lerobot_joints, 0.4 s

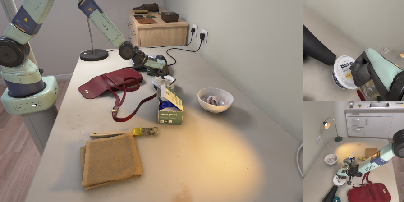R joints -87 44 -11 100 1 -19 8, 144 654 59, 9 33 -94, 26 91 34, 0, tips 21 43 80, 18 46 124, 6 43 74, -10 40 66, -22 39 59. Camera 947 318 497, -79 27 -56, 32 95 0
{"j1.pos": -87.3, "j2.pos": 43.5, "j3.pos": -10.6, "j4.pos": 99.8, "j5.pos": 0.9, "j6.pos": -19.1, "j7.pos": 8.4, "grip.pos": 0, "thumb_x.pos": 20.8, "thumb_y.pos": 43.3, "thumb_z.pos": 80.5, "index_x.pos": 17.6, "index_y.pos": 46.0, "index_z.pos": 123.8, "middle_x.pos": 6.0, "middle_y.pos": 43.4, "middle_z.pos": 74.1, "ring_x.pos": -10.2, "ring_y.pos": 39.9, "ring_z.pos": 65.9, "little_x.pos": -22.3, "little_y.pos": 39.0, "little_z.pos": 59.4}

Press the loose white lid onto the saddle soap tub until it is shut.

{"j1.pos": -88.2, "j2.pos": 35.6, "j3.pos": -11.5, "j4.pos": 101.0, "j5.pos": 0.9, "j6.pos": -11.8, "j7.pos": 7.1, "grip.pos": 0, "thumb_x.pos": 21.5, "thumb_y.pos": 44.1, "thumb_z.pos": 80.4, "index_x.pos": 17.3, "index_y.pos": 50.0, "index_z.pos": 125.5, "middle_x.pos": 6.0, "middle_y.pos": 43.4, "middle_z.pos": 74.0, "ring_x.pos": -10.2, "ring_y.pos": 39.9, "ring_z.pos": 65.8, "little_x.pos": -22.6, "little_y.pos": 39.0, "little_z.pos": 60.2}
